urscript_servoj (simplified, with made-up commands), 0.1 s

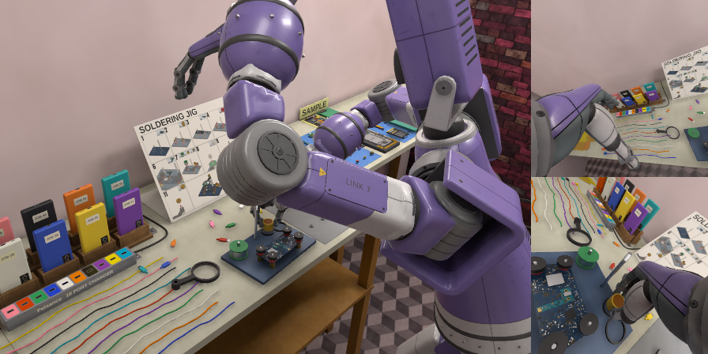R joints 87 63 -98 116 30 -47 64, 460 -202 46, 0 0 -100, 97 25 0, 22, tips 15 28 124, 24 65 126, 6 64 125, -10 43 55. L joints 138 34 -63 98 -97 111 -120, 464 111 541, 0 0 -100, -100 0 0, 96, tips 15 12 123, 21 -106 124, 4 -106 125, -13 -107 122. Torso joints 465. Base. Camera 111 870 877, 27 -81 -52, -94 -34 3
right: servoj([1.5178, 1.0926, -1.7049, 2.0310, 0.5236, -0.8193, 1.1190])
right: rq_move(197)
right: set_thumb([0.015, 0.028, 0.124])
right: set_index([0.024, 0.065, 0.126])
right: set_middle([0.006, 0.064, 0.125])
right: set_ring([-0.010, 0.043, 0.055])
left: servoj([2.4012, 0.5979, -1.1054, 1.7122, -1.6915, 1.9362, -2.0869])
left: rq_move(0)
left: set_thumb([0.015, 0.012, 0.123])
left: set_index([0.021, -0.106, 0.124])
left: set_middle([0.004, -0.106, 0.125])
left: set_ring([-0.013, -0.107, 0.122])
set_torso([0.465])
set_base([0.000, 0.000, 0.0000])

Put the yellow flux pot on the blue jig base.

right: servoj([1.5105, 1.0887, -1.7048, 2.0243, 0.5158, -0.8153, 1.1233])
right: rq_move(236)
right: set_thumb([0.018, 0.049, 0.118])
right: set_index([0.022, 0.053, 0.123])
right: set_middle([0.006, 0.056, 0.122])
right: set_ring([-0.010, 0.043, 0.056])
